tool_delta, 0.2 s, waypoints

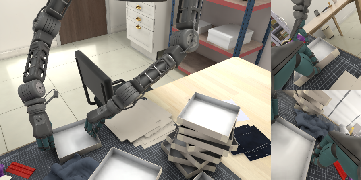R -321 687 592, 4 99 -10, 41 -11 -91, 0, tips 14 39 124, 22 48 125, 4 49 125, -12 51 122. L -170 693 678, -21 97 -7, 92 23 32, 0, tips 16 -40 124, 21 -52 125, 4 -51 124, -13 -48 122. Base. Camera 714, 0 58 81, 100 0 0

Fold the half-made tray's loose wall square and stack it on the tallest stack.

R500500500500500500501t500503498i500502500m500501500r500500500 L500500500t502485495i499511495m500501500r501503498 B500500500
